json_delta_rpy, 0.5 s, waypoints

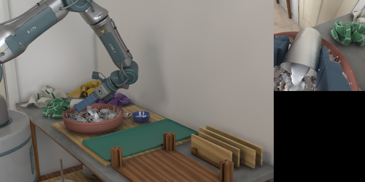R 425 276 95, -65 50 -57, 61 79 0, 58. Base. Camera 49 -1374 622, 33 90 -28, 93 -36 -4

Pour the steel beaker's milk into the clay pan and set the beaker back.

{"arm": {"position": {"x": 6.1, "y": -4.6, "z": 13.1}, "rotation": {"roll": 10.9, "pitch": 13.1, "yaw": 0.9}, "grip": 0.49}, "base": {"forward": 0.0, "left": 0.2, "turn_left": 0.0}}
